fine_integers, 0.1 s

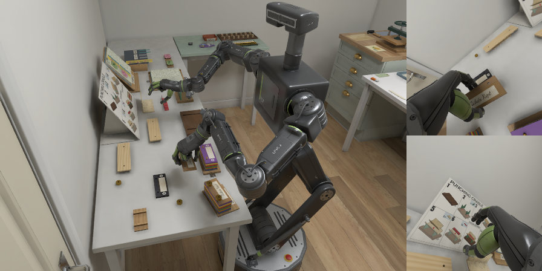R 525 -379 175, 65 -19 -74, 70 -22 67, 60, tips 15 9 125, 24 84 126, 6 84 125, -10 40 66, -21 39 60. L 451 64 116, 1 1 -100, -100 -1 -1, 51, tips 15 -14 125, 24 -79 126, 7 -79 125, -10 -42 59, -22 -40 53. Base. Camera 602 979 927, -19 -78 -60, -97 23 1
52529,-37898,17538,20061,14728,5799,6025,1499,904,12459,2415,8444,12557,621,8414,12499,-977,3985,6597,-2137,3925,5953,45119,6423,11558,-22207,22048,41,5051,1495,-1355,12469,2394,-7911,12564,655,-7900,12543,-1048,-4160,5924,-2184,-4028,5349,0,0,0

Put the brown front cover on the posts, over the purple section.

52518,-37890,17539,20059,14730,5795,6085,1426,827,12460,2414,8409,12557,618,8430,12502,-982,3985,6550,-2115,3927,5960,41666,3647,11495,-22217,22082,101,3552,1503,-2004,12433,2367,-7691,12544,645,-7538,12472,-1061,-4174,5914,-2159,-4027,5334,-3,-21,-1
